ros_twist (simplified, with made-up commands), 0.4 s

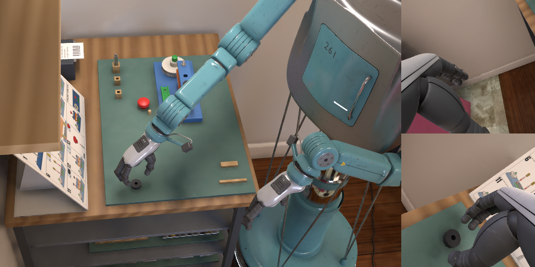R 578 -189 832, 3 0 -100, 100 -6 3, 47, tips 14 16 124, 24 78 126, 6 77 125. L 391 124 921, 0 0 -100, -100 0 0, 96, tips 15 12 123, 21 -106 124, 4 -106 125. Base. Camera 1028 626 2105, -41 -51 -76, -83 55 8

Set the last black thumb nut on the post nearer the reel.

right_twist: {linear: {x: 0.003, y: 0.003, z: -0.006}, angular: {x: -0.01, y: 0.01, z: 0.00}}
right_gripper: {position: 0.047}
right_thumb: {thumb_x: 0.000, thumb_y: 0.000, thumb_z: 0.000}
right_index: {index_x: 0.000, index_y: 0.000, index_z: 0.000}
right_middle: {middle_x: 0.000, middle_y: 0.000, middle_z: 0.000}
left_twist: {linear: {x: 0.000, y: 0.000, z: 0.000}, angular: {x: 0.00, y: 0.00, z: 0.00}}
left_gripper: {position: 0.096}
left_thumb: {thumb_x: 0.000, thumb_y: 0.000, thumb_z: 0.000}
left_index: {index_x: 0.000, index_y: 0.000, index_z: 0.000}
left_middle: {middle_x: 0.000, middle_y: 0.000, middle_z: 0.000}
cmd_vel: {linear: {x: 0.000, y: 0.000}, angular: {z: 0.000}}
